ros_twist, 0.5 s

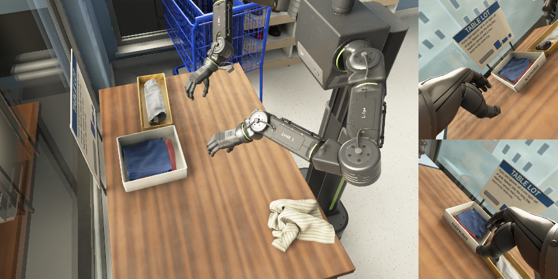R 507 -133 1031, 17 15 -97, 94 26 21, 42, tips 12 12 104, 18 66 105, 3 67 105, -11 67 102, -23 68 92. L 497 158 1034, 17 -15 -97, -95 25 -21, 42, tips 12 -12 105, 17 -67 105, 3 -67 106, -11 -67 102, -24 -69 92. Base. Camera 691 887 1906, -14 -66 -74, -97 25 -3

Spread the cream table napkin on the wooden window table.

right_twist: {linear: {x: -0.001, y: 0.002, z: 0.001}, angular: {x: 0.00, y: 0.00, z: 0.00}}
right_gripper: {position: 0.042}
right_thumb: {thumb_x: 0.000, thumb_y: 0.000, thumb_z: 0.000}
right_index: {index_x: 0.000, index_y: 0.000, index_z: 0.000}
right_middle: {middle_x: 0.000, middle_y: 0.000, middle_z: 0.000}
right_ring: {ring_x: 0.000, ring_y: 0.000, ring_z: 0.000}
right_little: {little_x: 0.000, little_y: 0.000, little_z: 0.000}
left_twist: {linear: {x: -0.001, y: 0.002, z: 0.000}, angular: {x: 0.00, y: 0.00, z: 0.00}}
left_gripper: {position: 0.042}
left_thumb: {thumb_x: 0.000, thumb_y: 0.000, thumb_z: 0.000}
left_index: {index_x: 0.000, index_y: 0.000, index_z: 0.000}
left_middle: {middle_x: 0.000, middle_y: 0.000, middle_z: 0.000}
left_ring: {ring_x: 0.000, ring_y: 0.000, ring_z: 0.000}
left_little: {little_x: 0.000, little_y: 0.000, little_z: 0.000}
cmd_vel: {linear: {x: -0.136, y: 0.202}, angular: {z: 0.000}}
